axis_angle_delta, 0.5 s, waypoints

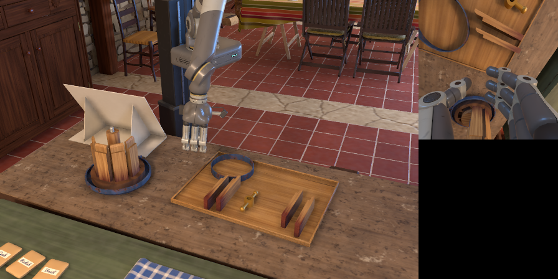R 429 -405 192, -1 -12 -99, 60 -80 9, 29, tips 0 -47 176, 30 4 174, 0 4 174, -30 4 174. Base. Camera 1410 -1295 957, -62 61 -49, 71 71 -2

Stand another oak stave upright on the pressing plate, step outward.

position: 11.6 6.0 -2.3; rotation: 0.00 -0.27 -0.96 41.7; gripper: 2.8; thumb: 0.0 0.0 0.0; index: 0.0 0.1 0.1; middle: 0.0 0.0 0.0; ring: 0.0 0.0 0.0
base: 0.0 0.0 0.0
